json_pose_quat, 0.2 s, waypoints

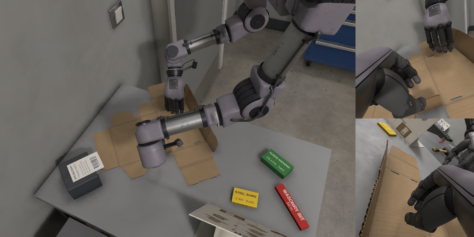R 294 -90 62, 3 14 -99, 21 97 14, 12, tips 15 33 124, 22 60 125, 5 60 126, -12 61 122, -31 62 110. L 399 84 107, -23 -22 -95, -22 96 -16, 26, tips 16 -27 124, 22 -68 125, 5 -68 125, -11 -40 66, -27 -38 59. Base. Camera 424 706 1012, -9 -62 -78, -98 21 -5
{"right": {"position": [0.294, -0.090, 0.062], "rotation": [0.007, 0.108, 0.992, 0.070], "gripper": 0.012, "thumb": [0.015, 0.033, 0.124], "index": [0.022, 0.060, 0.125], "middle": [0.005, 0.060, 0.126], "ring": [-0.012, 0.061, 0.122], "little": [-0.031, 0.062, 0.110]}, "left": {"position": [0.399, 0.084, 0.107], "rotation": [0.128, 0.100, -0.982, 0.097], "gripper": 0.026, "thumb": [0.016, -0.027, 0.124], "index": [0.022, -0.068, 0.125], "middle": [0.005, -0.068, 0.125], "ring": [-0.011, -0.040, 0.066], "little": [-0.027, -0.038, 0.059]}, "base": [0.000, 0.000, 0.000]}

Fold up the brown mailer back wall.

{"right": {"position": [0.294, -0.089, 0.062], "index": [0.022, 0.060, 0.126], "middle": [0.005, 0.061, 0.126]}, "left": {"position": [0.400, 0.086, 0.106], "rotation": [0.147, 0.092, -0.980, 0.097], "gripper": 0.030, "thumb": [0.015, -0.024, 0.124], "index": [0.022, -0.069, 0.125], "middle": [0.005, -0.069, 0.125]}}
